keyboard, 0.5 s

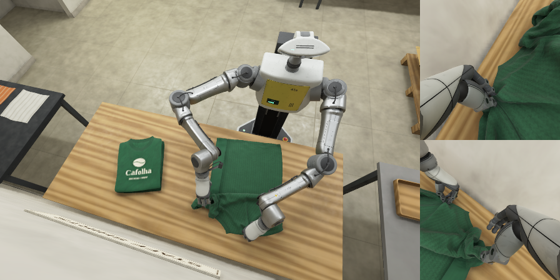R -70 1071 238, 9 100 0, -13 1 -99, 53, tips 13 16 134, 24 85 135, 6 86 135, -11 86 131. L 132 1200 72, 1 100 -1, 82 0 57, 0, tips 17 -42 135, 26 -57 136, 6 -56 137, -12 -52 132. Base. Camera 1220, -5 89 46, 100 6 0

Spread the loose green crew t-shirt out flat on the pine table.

L> d12 r20 s5 i1 q3 j1
